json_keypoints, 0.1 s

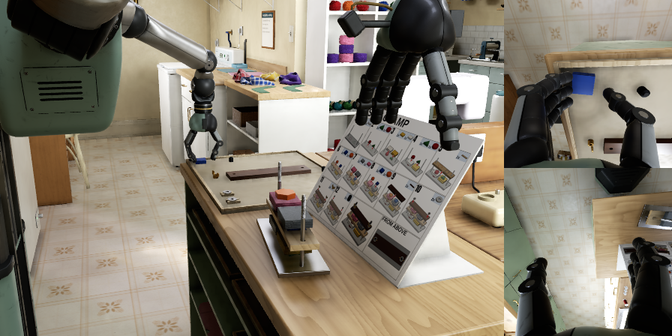R 455 -369 343, 0 0 -100, 0 100 0, 126, tips 0 -75 145, 23 74 147, 0 74 147, -23 74 147. L 416 684 34, -2 0 -100, 99 -11 -2, 47, tips 0 33 145, 23 -31 146, 0 -32 146, -23 -31 147. Base. Camera 96 -875 461, 29 91 -28, 95 -30 0
{"right": {"points": [455.4, -369.0, 463.5, 455.2, -442.3, 343.6, 455.2, -296.2, 343.3], "thumb": [0.0, -75.3, 145.1], "index": [23.0, 73.7, 146.7], "middle": [0.0, 73.7, 146.7], "ring": [-23.0, 73.7, 146.7]}, "left": {"points": [419.3, 683.9, 153.7, 449.5, 679.9, 32.9, 383.2, 687.4, 34.6], "thumb": [0.0, 33.0, 144.8], "index": [23.0, -31.4, 146.5], "middle": [0.0, -31.5, 146.5], "ring": [-23.0, -31.3, 146.7]}, "base": [0.0, 0.0, 0.000]}

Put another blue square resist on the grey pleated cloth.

{"right": {"points": [455.7, -369.3, 463.0, 455.4, -442.5, 343.1, 455.5, -296.4, 343.0], "index": [23.0, 73.6, 146.8], "middle": [0.0, 73.6, 146.8], "ring": [-23.0, 73.6, 146.8]}, "left": {"points": [427.4, 682.6, 152.7, 457.7, 678.6, 31.9, 391.1, 686.2, 33.5], "thumb": [0.0, 33.1, 144.7], "index": [23.0, -30.9, 146.5], "middle": [0.0, -31.0, 146.5], "ring": [-23.0, -31.5, 146.7]}, "base": [0.0, 0.1, 0.000]}
